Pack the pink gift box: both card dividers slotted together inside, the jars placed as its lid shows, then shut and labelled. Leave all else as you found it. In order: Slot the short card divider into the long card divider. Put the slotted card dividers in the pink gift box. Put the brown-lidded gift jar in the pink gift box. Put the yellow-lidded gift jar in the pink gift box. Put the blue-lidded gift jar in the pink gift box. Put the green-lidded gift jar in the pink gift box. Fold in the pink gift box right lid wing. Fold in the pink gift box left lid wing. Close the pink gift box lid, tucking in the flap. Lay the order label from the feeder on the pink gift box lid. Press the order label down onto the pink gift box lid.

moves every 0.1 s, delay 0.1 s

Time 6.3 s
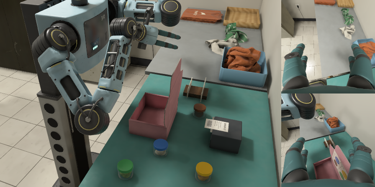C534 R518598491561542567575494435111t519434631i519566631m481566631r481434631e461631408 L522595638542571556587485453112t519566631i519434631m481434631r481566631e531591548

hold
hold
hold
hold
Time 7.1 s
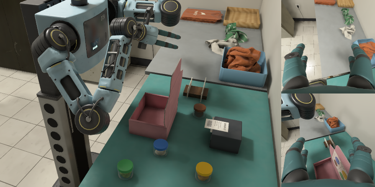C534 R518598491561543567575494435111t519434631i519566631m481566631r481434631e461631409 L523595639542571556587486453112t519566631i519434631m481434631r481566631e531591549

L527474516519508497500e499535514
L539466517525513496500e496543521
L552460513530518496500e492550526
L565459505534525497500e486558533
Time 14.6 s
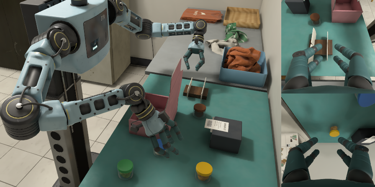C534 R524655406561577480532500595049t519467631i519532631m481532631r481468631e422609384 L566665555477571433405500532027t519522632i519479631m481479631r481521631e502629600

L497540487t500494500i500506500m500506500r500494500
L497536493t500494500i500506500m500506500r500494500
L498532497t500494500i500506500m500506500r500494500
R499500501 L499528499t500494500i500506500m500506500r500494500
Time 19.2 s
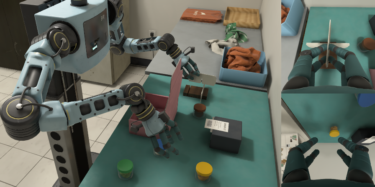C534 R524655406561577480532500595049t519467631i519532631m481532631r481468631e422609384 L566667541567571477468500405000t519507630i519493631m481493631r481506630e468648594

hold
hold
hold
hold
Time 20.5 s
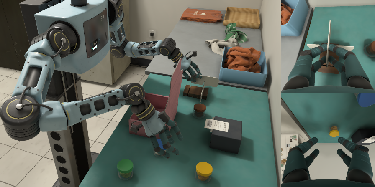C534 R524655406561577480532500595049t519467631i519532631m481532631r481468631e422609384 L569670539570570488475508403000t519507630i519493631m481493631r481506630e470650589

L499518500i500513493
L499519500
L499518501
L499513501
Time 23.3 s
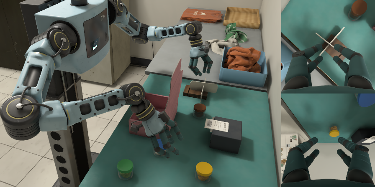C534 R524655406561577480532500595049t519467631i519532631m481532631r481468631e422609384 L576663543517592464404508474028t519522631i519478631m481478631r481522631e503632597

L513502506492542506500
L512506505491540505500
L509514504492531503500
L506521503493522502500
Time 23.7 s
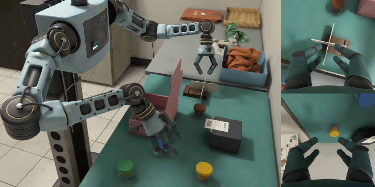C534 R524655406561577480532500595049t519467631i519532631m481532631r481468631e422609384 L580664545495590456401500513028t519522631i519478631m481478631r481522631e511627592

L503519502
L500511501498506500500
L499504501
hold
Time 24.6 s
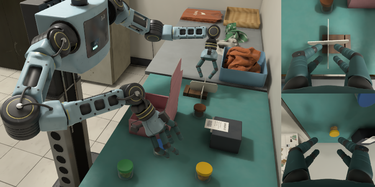C534 R524655406561577480532500595049t519467631i519532631m481532631r481468631e422609384 L581670545484587453406500533027t519521631i519478631m481478631r481522631e515625586

L499526501t500496500i500504500m500505500r500496500
L499525501t500496500i500504500m500505500r500496500
L499522500i500504500r500496500
L499516500t500496500i500504500m500505500r500496500
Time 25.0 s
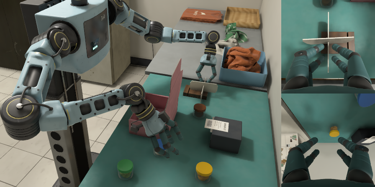C534 R524655406561577480532500595049t519467631i519532631m481532631r481468631e422609384 L582678546484586452406500533016t519516631i519483631m481484631r481517631e515627584

Lt500496500i500504500m500505500r500496500
Li500504500m500505500r500496500
Lt500496500i500504500m500505500r500496500
Lt500496500i500504500m500505500r500496500
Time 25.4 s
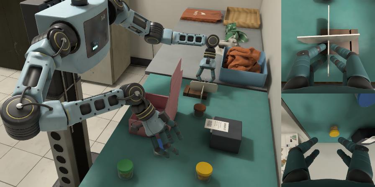C534 R524655406561577480532500595049t519467631i519532631m481532631r481468631e422609384 L582683545484586453406500533007t519511631i519488631m481490631r481512631e515628583

Lt500496500i500504500m500505500r500496500
Lt500496500i500502500r500498500
Lt500499500m500503499
Lt500497498i500506497m500508496r500494497
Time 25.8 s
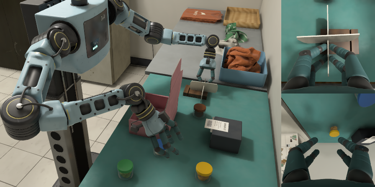C534 R524655406561577480532500595049t519467631i519532631m481532631r481468631e422609384 L582682546484587453406500533001t519508631i519491631m481493632r481509631e515627583

Lt500494497i500511495m500513493r500489495
Lt500493496i500511495m500513493r500488494
hold
L498497501i500509496
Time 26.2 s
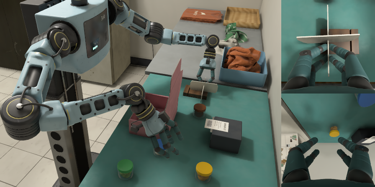C534 R524655406561577480532500595049t519467631i519532631m481532631r481468631e422609384 L582683545484587453406500533000t519507630i519493630m481494631r481508630e515628583

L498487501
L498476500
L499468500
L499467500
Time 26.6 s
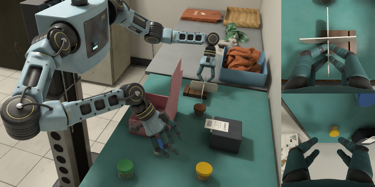C534 R524655406561577480532500595049t519467631i519532631m481532631r481468631e422609384 L582679546484587453405500533000t519507630i519493630m481494631r481508630e515627584

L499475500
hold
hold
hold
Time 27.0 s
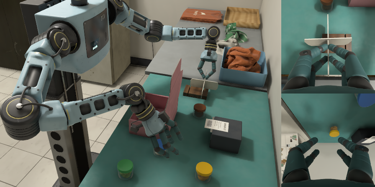C534 R524655406561577480532500595049t519467631i519532631m481532631r481468631e422609384 L582671546484587453405500533000t519507630i519493630m481494631r481508630e515626586

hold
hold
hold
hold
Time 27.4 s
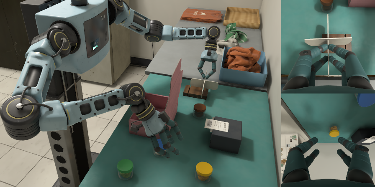C534 R524655406561577480532500595049t519467631i519532631m481532631r481468631e422609384 L582671545484587453405500533000t519507630i519493630m481494631r481508630e515626586

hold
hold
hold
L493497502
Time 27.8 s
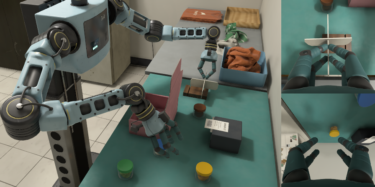C534 R524655406561577480532500595049t519467631i519532631m481532631r481468631e422609384 L582671545484587453405500533000t519507630i519493630m481494631r481508630e515626586

L488496504
L485499506
L485503506
L489508504
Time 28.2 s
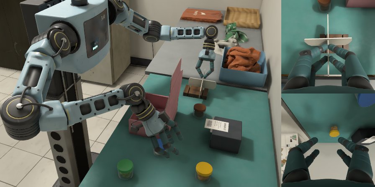C534 R524655406561577480532500595049t519467631i519532631m481532631r481468631e422609384 L579671547484587453405500533000t519507630i519493630m481494631r481508630e513627588

L494512502
L497515501
L499515500
L499516500
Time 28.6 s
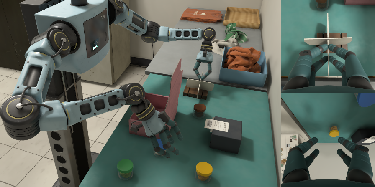C534 R524655406561577480532500595049t519467631i519532631m481532631r481468631e422609384 L577674547484586452405500533000t519506629i519493630m481494631r481508630e511628590

L499515500
L499511500
hold
Lt500495499m500513493
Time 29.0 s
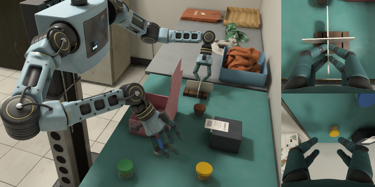C534 R524655406561577480532500595049t519467631i519532631m481532631r481468631e422609384 L577678547484586452406500533000t519506629i519493630m481494631r481508630e511629589

L499504500
hold
hold
L498491501
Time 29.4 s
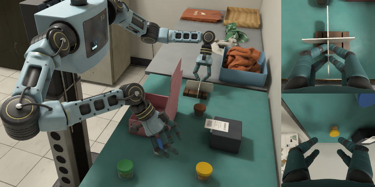C534 R524655406561577480532500595049t519467631i519532631m481532631r481468631e422609384 L577678547484586452406501533000t519507630i519493630m481495630r481508630e511629589

L496480501
L493470502
L489467503
L489475503
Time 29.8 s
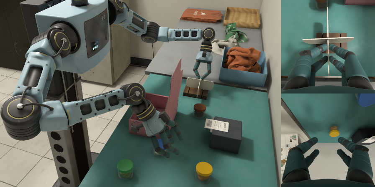C534 R524655406561577480532500595049t519467631i519532631m481532631r481468631e422609384 L575671548484587453405500533000t519507631i519493630m481495630r481508630e510629591

R498499500
hold
L499498501
hold
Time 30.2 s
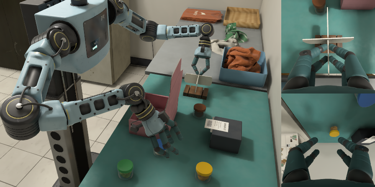C534 R524655406561577480532500595049t519467631i519532631m481532631r481468631e422609384 L574668548484587453405500533000t519507631i519493630m481495630r481508630e509628593

hold
hold
hold
hold
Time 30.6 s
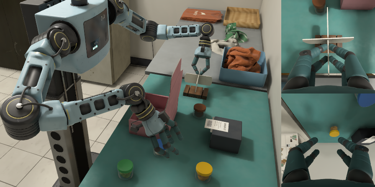C534 R524655406561577480532500595049t519467631i519532631m481532631r481468631e422609384 L574668548484587453405500533000t519507631i519493630m481495630r481508630e509628593

L486496501
L471492501
L453487503499501500500
L440484503
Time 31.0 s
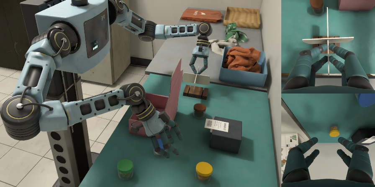C534 R524655406561577480531500595049t519467631i519532631m481532631r481468631e422609384 L569667548484587453405500533000t519507631i519493630m481495630r481508630e506629595

L432481503498502500500
L428481502
L427481498498502500500
L428482491
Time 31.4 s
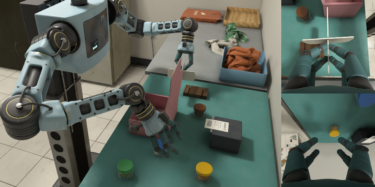C534 R524655406561577480531500595049t519467631i519532631m481532631r481468631e422609384 L547660549485586451406502533000t519507631i519493630m481495630r481508630e488630609

L434486477
L442490462499501501500
L454496448
L465500438
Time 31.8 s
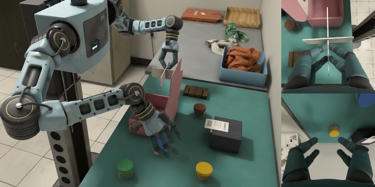C534 R524655406561577480532500595049t519467631i519532631m481532631r481468631e422609384 L528657540485586451406503534000t519507631i519493630m481495630r481508630e479631612

L473502433
L478503432t500494497i500509496m500512494
L481504433
L483504434
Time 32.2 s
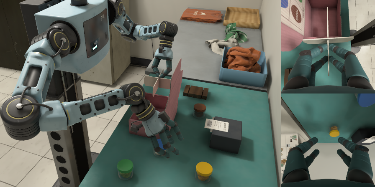C534 R524655406561577480532500595049t519467631i519532631m481532631r481468631e422609384 L521658519484586451406502534000t519507630i519493630m481495630r481508630e486636604

L485505435
L486505437
L488505445
L490503454
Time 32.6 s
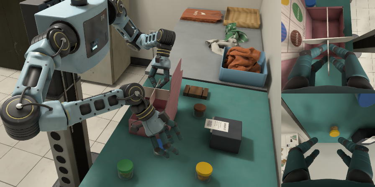C534 R524655405561577480532500595049t519467631i519532631m481532631r481468631e422609384 L516660499484586451406502535000t519507630i519493630m481495630r481508630e493643589

L493502470
hold
hold
hold
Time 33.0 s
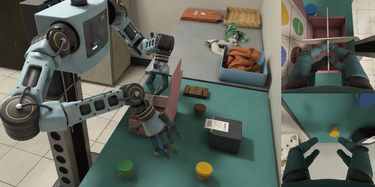C534 R524655405561577480532500595049t519467631i519532631m481532631r481468631e422609384 L515661492484586451406502535000t519507630i519493630m481495630r481508630e495645583

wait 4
L500500501
hold
hold
hold
L503511500500501499500
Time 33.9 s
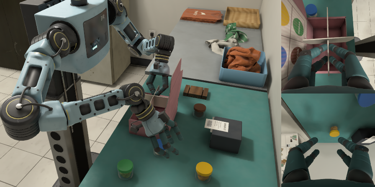C534 R524655405561577480532500595049t519467631i519532631m481532631r481468631e422609384 L515661492484585451406502535000t519507630i519493630m481495630r481508630e495645583

L506524499
L506537499
L504543500500500499500
L501542501
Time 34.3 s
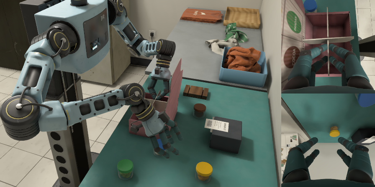C534 R524655405561577480532500595049t519467631i519532631m481532631r481468631e422609384 L517670491484586451407503535000t519507630i519493630m481495630r481508630e493646583

L499538501
L499531501
L499524501
L500515501
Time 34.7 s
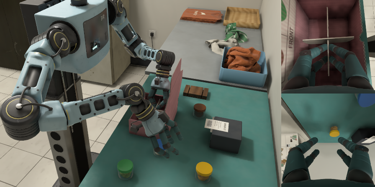C534 R524655405561577480532500595049t519467631i519532631m481532631r481468631e422609384 L517681491484586451407503535000t519507630i519493630m481495630r481508630e490647585

hold
hold
L499501501
hold
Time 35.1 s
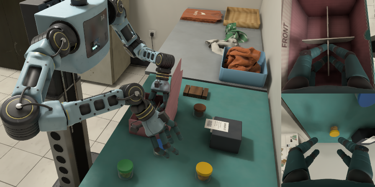C534 R524655405561577480532500595049t519467631i519532631m481532631r481468631e422609384 L517683491485586451406504535000t519507630i519493630m481495630r481508630e489647585

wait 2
L499500501t500497498i500504498m500506497r500494497
L499499501t500500501i500501500m500499500r500499500
Lt500502500i500498500m500498500r500502500
L499497501t500504500i500496500m500496500r500504500
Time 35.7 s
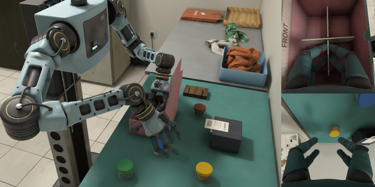C534 R524655405561577480532500595049t519467631i519532631m481532631r481468631e422609384 L517683491485586451406504535000t519508631i519492630m481493631r481509630e489647585

L499490501t500511500i500489500m500488500r500511500
L499481501t500515500i500485500m500484500r500515500
L500466503500501499500t500512501i500488501m500487501r500511501
L501455507500503498500m500493500e512495499
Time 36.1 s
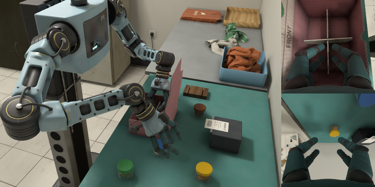C534 R524655405561577480532500595049t519467631i519532631m481532631r481468631e422609384 L517678491485586451407504535026t519521631i519480630m481480631r481521631e490646585

L504453522500510493500m500497500
L507458539500518489500
L510469556501526484500
L511477566501530482500
